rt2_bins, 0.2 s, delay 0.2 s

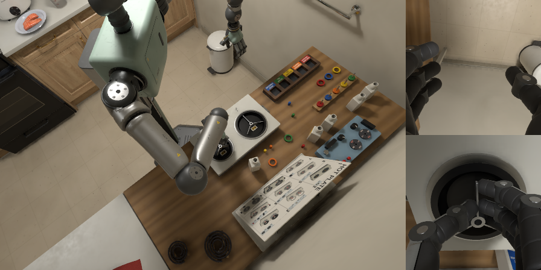R 351 -186 104, 0 0 -100, 66 75 0, 0, tips 0 -4 143, 23 13 146, 0 12 146, -23 23 147. L 393 345 184, 0 0 -100, -75 66 0, 73, tips 0 46 145, 23 -45 147, 0 -45 147, -23 -45 147. Base. Camera 484 -598 1204, -17 38 -91, 98 13 -13

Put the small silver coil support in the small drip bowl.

0 128 128 128 128 128 128 255 128 128 128 128 128 128 128 128 128 128 128 128 128 128 128 128 128 128 105 128 128 128 128 128 128 128 128 128 128 128 128 128 128 128
